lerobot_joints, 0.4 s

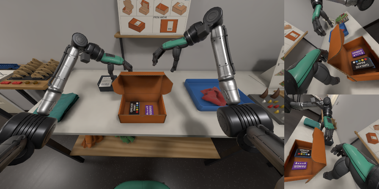R joints 69 17 -16 82 67 -100 -26, 582 -102 258, -1 17 -99, 44 89 15, 76, tips 15 1 125, 21 92 126, 4 92 125, -12 92 122, -28 94 108. L joints 63 25 -24 84 77 -89 -39, 584 105 193, 5 -18 -98, -30 94 -19, 72, tips 15 -3 124, 21 -90 125, 4 -90 125, -12 -91 122, -28 -92 108. Torso joints 218. Base. Head 0 35. Camera 157 0 472, 72 0 -69, 0 -100 0
{"right_j1.pos": 68.6, "right_j2.pos": 17.0, "right_j3.pos": -16.2, "right_j4.pos": 82.5, "right_j5.pos": 67.3, "right_j6.pos": -100.4, "right_j7.pos": -26.1, "right_grip.pos": 79, "right_thumb_x.pos": 14.8, "right_thumb_y.pos": 1.2, "right_thumb_z.pos": 124.5, "right_index_x.pos": 21.4, "right_index_y.pos": 92.2, "right_index_z.pos": 125.7, "right_middle_x.pos": 4.3, "right_middle_y.pos": 92.3, "right_middle_z.pos": 125.5, "right_ring_x.pos": -12.3, "right_ring_y.pos": 92.4, "right_ring_z.pos": 121.7, "right_little_x.pos": -27.5, "right_little_y.pos": 93.8, "right_little_z.pos": 107.5, "left_j1.pos": 62.7, "left_j2.pos": 24.9, "left_j3.pos": -24.0, "left_j4.pos": 83.5, "left_j5.pos": 76.9, "left_j6.pos": -89.5, "left_j7.pos": -38.6, "left_grip.pos": 75, "left_thumb_x.pos": 15.1, "left_thumb_y.pos": -3.4, "left_thumb_z.pos": 124.4, "left_index_x.pos": 21.1, "left_index_y.pos": -90.5, "left_index_z.pos": 125.2, "left_middle_x.pos": 4.1, "left_middle_y.pos": -90.4, "left_middle_z.pos": 125.4, "left_ring_x.pos": -12.3, "left_ring_y.pos": -90.8, "left_ring_z.pos": 121.7, "left_little_x.pos": -27.6, "left_little_y.pos": -92.0, "left_little_z.pos": 108.2, "t1.pos": 217.9, "forward.pos": 0.0, "left.pos": 0.0, "turn_left.pos": 0.0, "pan.pos": 0.1, "tilt.pos": 34.5}

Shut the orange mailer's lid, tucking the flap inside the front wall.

{"right_j1.pos": 63.7, "right_j2.pos": 18.6, "right_j3.pos": -16.0, "right_j4.pos": 87.7, "right_j5.pos": 65.5, "right_j6.pos": -96.1, "right_j7.pos": -28.9, "right_grip.pos": 79, "right_thumb_x.pos": 14.9, "right_thumb_y.pos": 1.3, "right_thumb_z.pos": 124.6, "right_index_x.pos": 20.6, "right_index_y.pos": 91.4, "right_index_z.pos": 125.1, "right_middle_x.pos": 4.4, "right_middle_y.pos": 92.5, "right_middle_z.pos": 125.5, "right_ring_x.pos": -12.3, "right_ring_y.pos": 92.3, "right_ring_z.pos": 121.7, "right_little_x.pos": -27.5, "right_little_y.pos": 94.2, "right_little_z.pos": 107.1, "left_j1.pos": 62.7, "left_j2.pos": 24.9, "left_j3.pos": -24.0, "left_j4.pos": 83.5, "left_j5.pos": 76.9, "left_j6.pos": -89.5, "left_j7.pos": -38.6, "left_grip.pos": 75, "left_thumb_x.pos": 15.3, "left_thumb_y.pos": -2.8, "left_thumb_z.pos": 124.1, "left_index_x.pos": 21.1, "left_index_y.pos": -90.4, "left_index_z.pos": 125.1, "left_middle_x.pos": 4.1, "left_middle_y.pos": -89.9, "left_middle_z.pos": 125.4, "left_ring_x.pos": -12.3, "left_ring_y.pos": -90.6, "left_ring_z.pos": 121.7, "left_little_x.pos": -27.7, "left_little_y.pos": -92.1, "left_little_z.pos": 108.4, "t1.pos": 217.8, "forward.pos": 0.0, "left.pos": 0.0, "turn_left.pos": 0.0, "pan.pos": 0.0, "tilt.pos": 34.5}
